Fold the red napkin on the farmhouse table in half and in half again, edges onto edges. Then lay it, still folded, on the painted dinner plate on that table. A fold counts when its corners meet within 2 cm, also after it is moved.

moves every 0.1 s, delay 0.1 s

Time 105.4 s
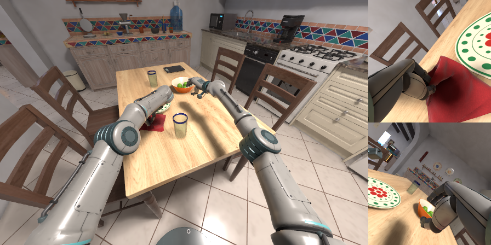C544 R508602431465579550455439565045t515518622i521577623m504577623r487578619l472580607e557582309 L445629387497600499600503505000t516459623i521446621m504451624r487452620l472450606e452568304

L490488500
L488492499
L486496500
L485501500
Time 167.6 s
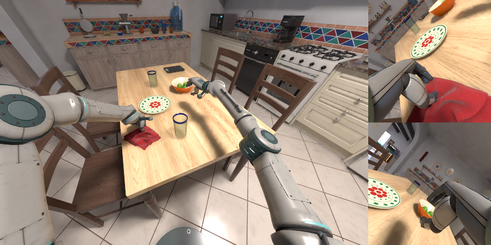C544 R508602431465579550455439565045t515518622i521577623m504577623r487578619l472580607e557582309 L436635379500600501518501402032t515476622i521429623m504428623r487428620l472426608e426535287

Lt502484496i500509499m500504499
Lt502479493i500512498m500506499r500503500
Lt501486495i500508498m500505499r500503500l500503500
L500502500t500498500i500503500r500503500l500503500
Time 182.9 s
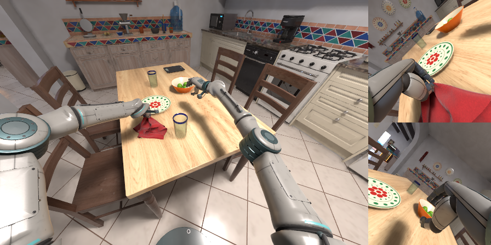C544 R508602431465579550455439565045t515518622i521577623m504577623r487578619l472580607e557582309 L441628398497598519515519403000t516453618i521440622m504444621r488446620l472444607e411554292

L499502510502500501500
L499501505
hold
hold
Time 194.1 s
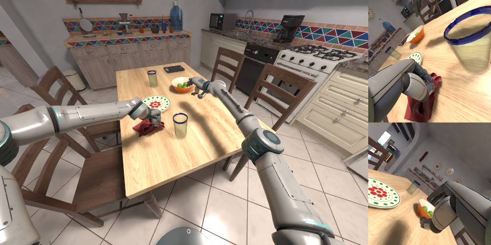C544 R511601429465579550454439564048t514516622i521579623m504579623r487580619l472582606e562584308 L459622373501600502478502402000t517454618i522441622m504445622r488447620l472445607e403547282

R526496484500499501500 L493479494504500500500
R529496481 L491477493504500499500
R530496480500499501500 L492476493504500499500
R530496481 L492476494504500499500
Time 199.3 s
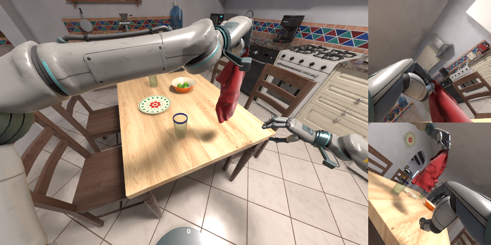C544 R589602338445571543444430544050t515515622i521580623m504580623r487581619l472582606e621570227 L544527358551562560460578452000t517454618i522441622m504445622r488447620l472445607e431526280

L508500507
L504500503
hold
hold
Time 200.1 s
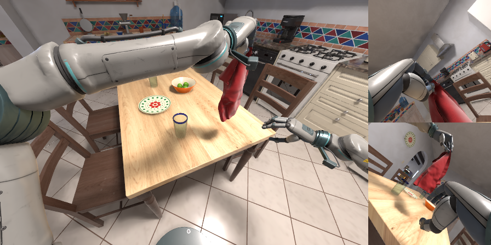C544 R589602338445571543444430544050t515515622i521580623m504580623r487581619l472582606e621570227 L546527360550562560461579452000t517454618i522441622m504445622r488447620l472445607e434527282

hold
hold
hold
hold
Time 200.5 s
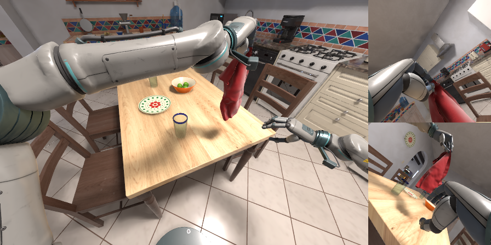C544 R589602338445571543444430544050t515515622i521580623m504580623r487581619l472582606e621570227 L546527360550562560461579452000t517454618i522441622m504445622r488447620l472445607e434527282

hold
hold
hold
hold
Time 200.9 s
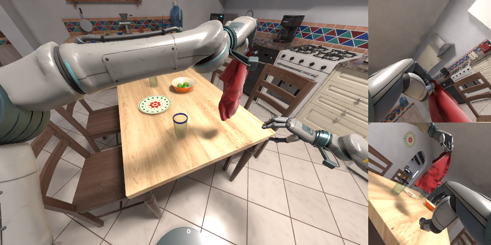C544 R589602338445571543444430544050t515515622i521580623m504580623r487581619l472582606e621570227 L546527360550562560461579452000t517454618i522441622m504445622r488447620l472445607e434527282

hold
hold
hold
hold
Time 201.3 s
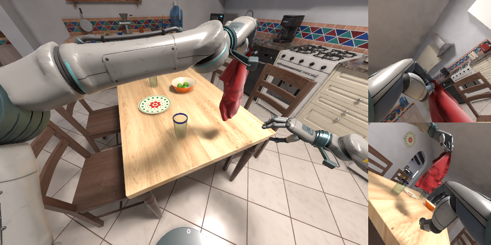C544 R589602338445571543444430544050t515515622i521580623m504580623r487581619l472582606e621570227 L546527360550562560461579452000t517454618i522441622m504445622r488447620l472445607e434527282

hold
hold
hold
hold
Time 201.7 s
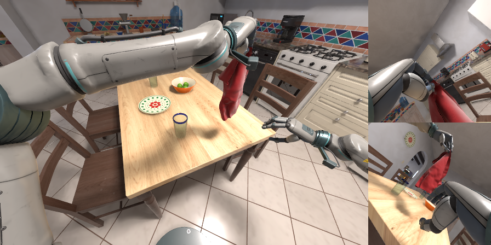C544 R589602338445571543444430544050t515515622i521580623m504580623r487581619l472582606e621570227 L546527360550562560461579452000t517454618i522441622m504445622r488447620l472445607e434527282

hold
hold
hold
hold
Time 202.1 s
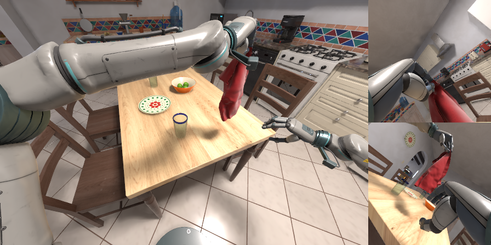C544 R589602338445571543444430544050t515515622i521580623m504580623r487581619l472582606e621570227 L546527360550562560461579452000t517454618i522441622m504445622r488447620l472445607e434527282

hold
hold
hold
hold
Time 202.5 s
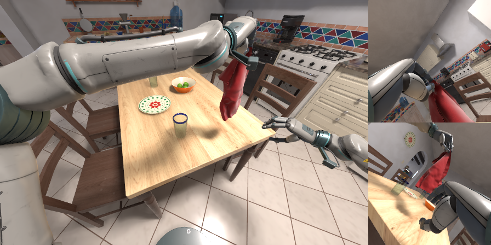C544 R589602338445571543444430544050t515515622i521580623m504580623r487581619l472582606e621570227 L546527360550562560461579452000t517454618i522441622m504445622r488447620l472445607e434527282

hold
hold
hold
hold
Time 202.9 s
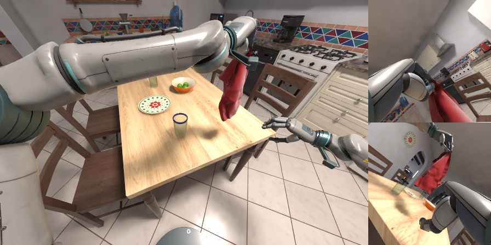C544 R589602338445571543444430544050t515515622i521580623m504580623r487581619l472582606e621570227 L546527360550562560461579452000t517454618i522441622m504445622r488447620l472445607e434527282

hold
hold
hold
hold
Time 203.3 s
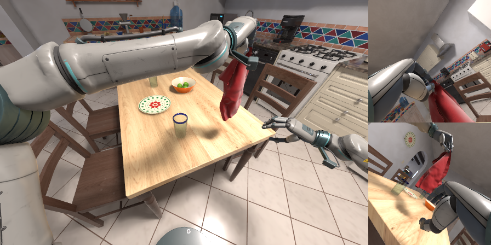C544 R589602338445571543444430544050t515515622i521580623m504580623r487581619l472582606e621570227 L546527360550562560461579452000t517454618i522441622m504445622r488447620l472445607e434527282

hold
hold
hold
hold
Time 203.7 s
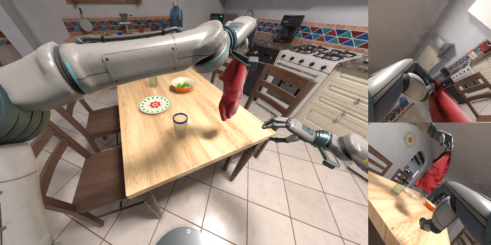C544 R589602338445571543444430544050t515515622i521580623m504580623r487581619l472582606e621570227 L546527360550562560461579452000t517454618i522441622m504445622r488447620l472445607e434527282

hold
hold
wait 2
R499498503498499501500t500497500i500503500m500503500r500503500l500502499
R497497506495499502500t500490500i500509500m500510500r500510500l500508497
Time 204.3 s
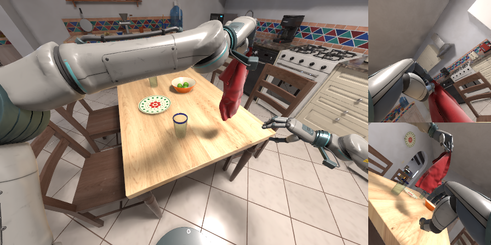C544 R589602338444571543444430544050t515515622i521580623m504580623r487581619l472582606e621570228 L546527360550562560461579452000t517454618i522441622m504445622r488447620l472445607e434527282

R496496510491499503500i500509500
R495494514488499504500l501504499
R494493516486499505500
R493492516485499505500
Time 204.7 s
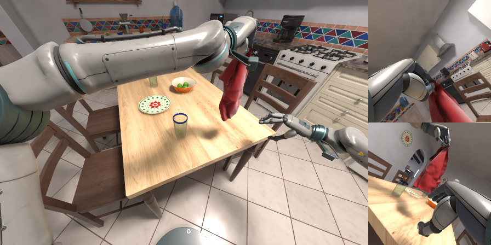C544 R587600342441573533446433552069t514506622i521589623m504589623r487590619l472590604e622572233 L546527360550562560461579452000t517454618i522441622m504445622r488447620l472445607e434527282

R493492516485498505500l499501500
R494493516485498505500
R494493516485499505500
R493493516485499505500
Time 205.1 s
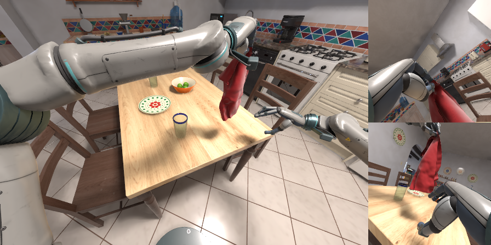C544 R584597349435574515450443565070t514505622i521590623m504590623r487591619l472590604e622577243 L546527360550562560461579452000t517454618i522441622m504445622r488447620l472445607e434527282

R493492517484498506500
R493492517484498505500
R493493516485499505500
R493494516485499505500
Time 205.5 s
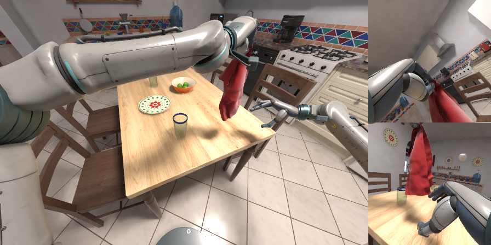C544 R581593356428569494453458577070t514505622i521590623m504590623r487591619l472590604e618583259 L546527360550562560461579452000t517454618i522441622m504445622r488447620l472445607e434527281

R494494516485498505500
R493493516484498505500
R493494517484499505500
R494494516485499505500
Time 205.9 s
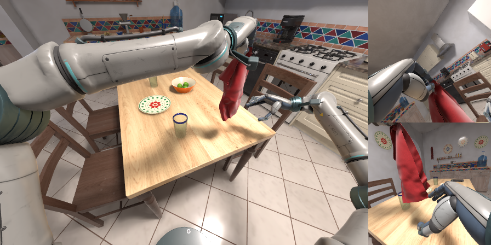C544 R578591363423560477454474585070t514505622i521590623m504590623r487591619l472590604e612585273 L546527360550562560461579452000t517454618i522441622m504445622r488447620l472445607e434527281

R494494516485499505500
R493494516485499505500
R493494516486498505500
R494494515487498504500
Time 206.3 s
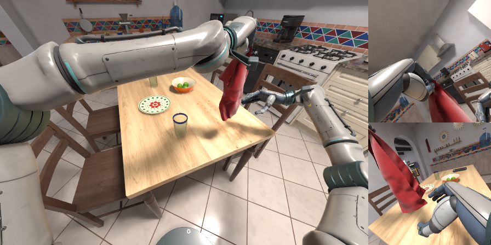C544 R575588369420547463454490588070t514505622i521590623m504590623r487591619l472590604e603582286 L546527360550562560461579452000t517454618i522441622m504445622r488447620l472445607e434527282

R495496511490499503500
R497498507494500502500
R499499504497500501500
hold
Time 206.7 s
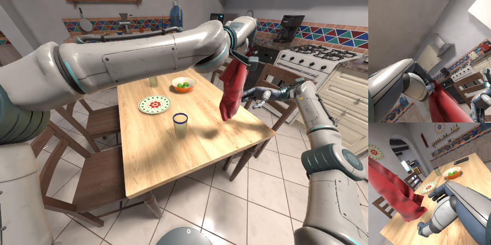C544 R573586373418538457453500588070t514505622i521590623m504590623r487591619l472590604e595579294 L546527360550562560461579452000t517454618i522441622m504445622r488447620l472445607e434527282

hold
hold
hold
hold
R499501499t501501500i500498500m500498500r500498500l501498501
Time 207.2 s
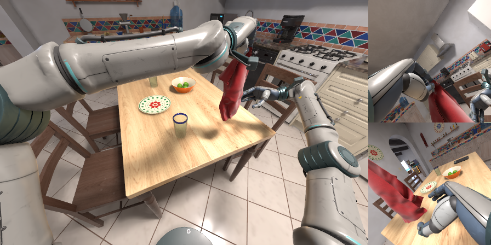C544 R573586373418537456453500588070t514505622i521590623m504590623r487591619l472590604e595579294 L546527360550562560461579452000t517454618i522441622m504445622r488447620l472445607e434527282

R497502499t501511500i500488500m500488500r500488500l501489503
R495503499500499500500i500487500
R493503499t500510500i500488500m500488500r500488500l500489502
R492504499500499500500t500506500i500495500m500495500r500495500l500496501
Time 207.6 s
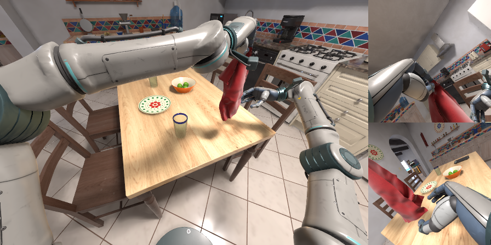C544 R571587373418537456452500588050t515514622i521578623m504579623r487580620l473580607e596581293 L546527360550562560461579452000t517454618i522441622m504445622r488447620l472445607e434527282

R493504499500499500500t500504500i500496500m500495500r500495500l500498500
R493504499500499500500t500505500l500498500
R492504498500499500500t500498500i500497500
R492504498500499500500t499500500i500499500
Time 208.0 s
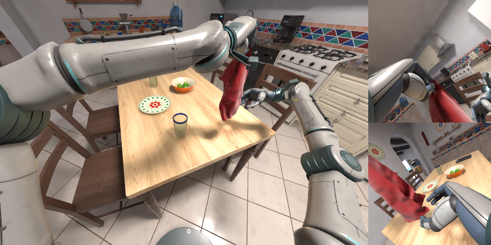C544 R568588372419537454451500587038t515520622i521573623m504574623r487574620l472576607e598582291 L546527360550562560461579452000t517454618i522441622m504445622r488447620l472445607e434527282

R492505497t500502500i500499500m500499500
R491505496t500509499i500497500m500498500e507508494
R490505495t500503500i500499500m500499500e508508493
R490505494i500502500m500501500l501498501e508507492
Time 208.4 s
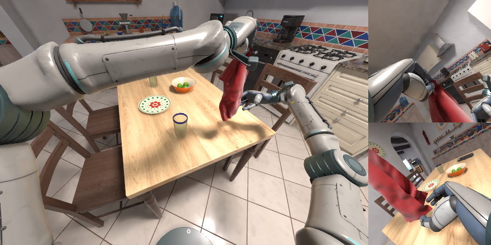C544 R564590371420537454450500587033t515524622i521571623m504572623r487574620l472575607e600585288 L546527360550562560461579452000t517454618i522441622m504445622r488447620l472445607e434527282

R491504494
R493503496i500502500
R495503497l500501500
hold
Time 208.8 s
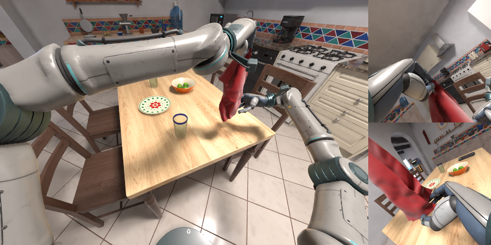C544 R560593369420538454450500587036t515523622i521573623m504573623r487574620l473573608e603587286 L546528360550562560461579452000t517454618i522441622m504445622r488447620l472445607e434527282

hold
R500499500
hold
hold
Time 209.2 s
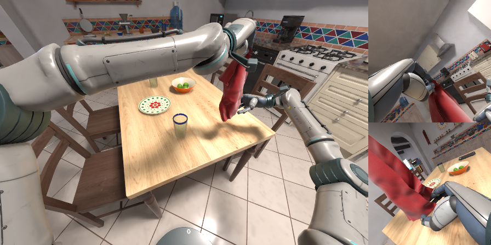C544 R560593369420538454450500587036t515523622i521573623m504573623r487574620l473575608e603587285 L546528360550562560461579452000t517454618i522441622m504445622r488447620l472445607e434527282

hold
R502500501t500503500i500499500m500499500r500498500l500499500
R503500501t501508498i500496499m500498499r500495500l500496500
R504500501t500504500i500495500m500495500
R504500501i500497500
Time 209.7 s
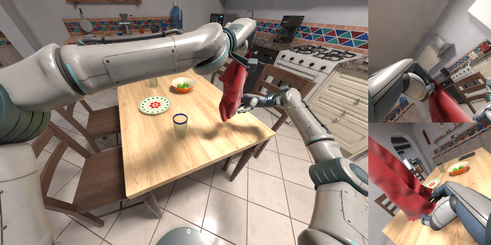C544 R561593369420538454450500587029t516527621i521571622m504572622r487571620l473572608e603587286 L546528360550562560461579452000t517454618i522441622m504445622r488447620l472445607e434527282

Ri500498501
Rt500504499i499500500
R500500500t500503500i500496500m500497500r500497500l500497500
Rt500504499i500496499m500498499
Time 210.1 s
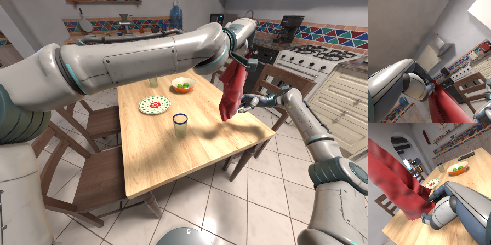C544 R562593369420538454450500587024t515529621i521568623m504568623r487569620l473571608e602587286 L546528360550562560461579452000t517454618i522441622m504445622r488447620l472445607e434527282

Rt500501501i500497500m500497500r500497500
Rt500504499i500497499
Rt500502501i500497500m500497501r500496500l500496500
Rt500502500i500498500m500499500r500497500
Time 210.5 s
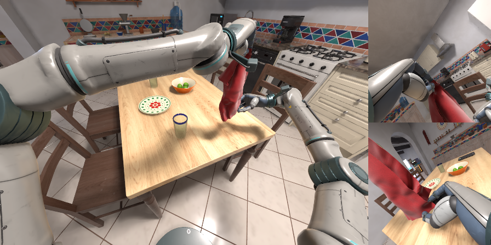C544 R562593369420537454450500587017t515532621i521564623m504565623r487565620l473568608e602587286 L546528360550562560461579452000t517454618i522441622m504445622r488447620l472445607e434527282

Rt500507498i500496499m500498499r500494500l500494500
Rt501513495i500492498m500496498r500495500l500495500
Rt501513495i500492498l500496500
hold
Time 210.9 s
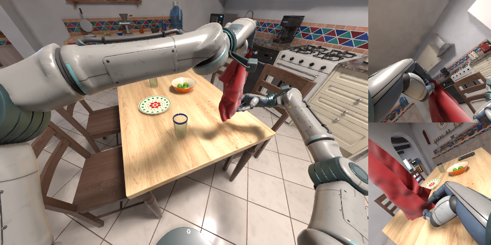C544 R562593369420537454450500587003t516541619i521557621m504562622r487559620l473561608e602587286 L546528360550562560461579452000t517454618i522441622m504445622r488447620l472445607e434527282

Rr500499500
Rm500499500l500499500
Rr500499500
hold
Ri500496499m500499500r500499500l500499500
hold
R501499500t500504499
R504498500501501499500t501505499i499495499m500498500r500498500l500498500
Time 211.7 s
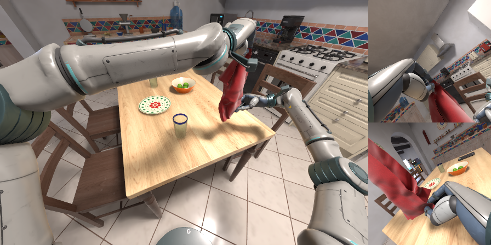C544 R562593369420538454450500587000t516544618i521556621m504559621r487557620l472558608e602587286 L546528360550562560461579452000t517454618i522441622m504445622r488447620l472445607e434527282

R508496500502502497500t501506499
R513492500503504496500i499494498m500498500r500497500l500498500
R518489500504506495500t501507498i500493498m500498500l500498500
R520489500504507494500r500498500
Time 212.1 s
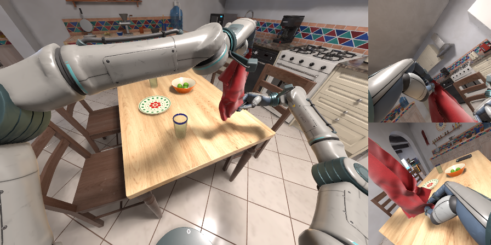C544 R566591369419543459454499589000t516545619i521557622m504557621r487554620l472556607e605585283 L546528360550562560461579452000t517454618i522441622m504445622r488447620l472445607e434527282

R521488500505507493500
R521488500505507493500t501507497i499491497m500498500r500498500l500498500
R519489500505507494500
R515492500504505496500
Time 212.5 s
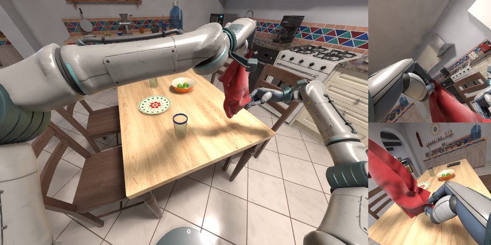C544 R576586370421553471464497593000t516545619i521557622m504555621r487552620l472554607e609581279 L546528360550562560461579452000t517454618i522441622m504445622r488447620l472445607e434527282

R510495500502503497500
R505497501
hold
hold
